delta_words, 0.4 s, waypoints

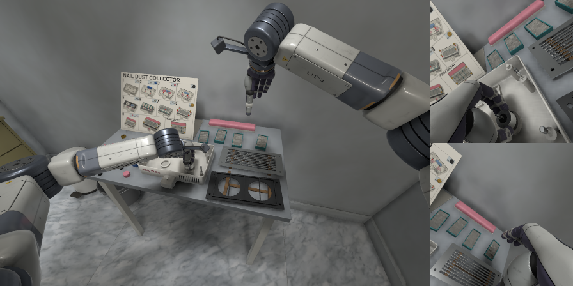R 111 240 480, 0 100 0, 23 0 97, 96, tips 15 -12 123, 21 106 124, 4 106 125, -13 107 122, -28 104 102. L -105 500 460, 1 100 1, -10 1 -100, 24, tips 15 -27 124, 24 -66 125, 6 -66 125, -10 -43 56, -22 -42 51. Base. Head 13 40. Camera 541, 0 65 76, 100 0 0

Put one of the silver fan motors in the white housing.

R right 0 L down 6 near 1 ccw 1 tipleft 1 close 15t502481494i498511497m500510497r500500501l500500500 B500500500
